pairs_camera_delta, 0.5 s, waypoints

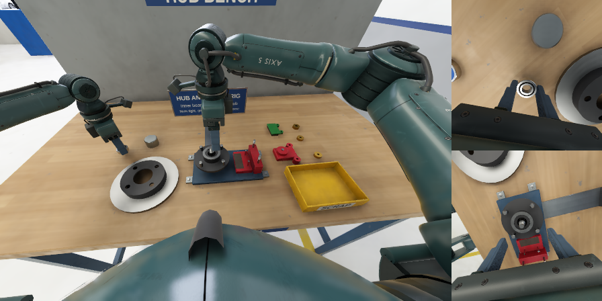R -29 -43 423, 0 69 73, -8 -73 68, 78. L -366 -10 528, 0 70 72, 66 54 -53, 36. Base. Head -5 46. Camera 410, 0 -69 -72

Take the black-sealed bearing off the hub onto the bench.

R: position x=-14 y=+29 z=+16 rotation rx=-0.5 ry=-0.7 rz=+0.0 | L: position x=-5 y=+14 z=+17 rotation rx=+0.1 ry=-0.3 rz=+0.1 grip=+16 | base forward=+0 left=+0 turn_left=+0.0
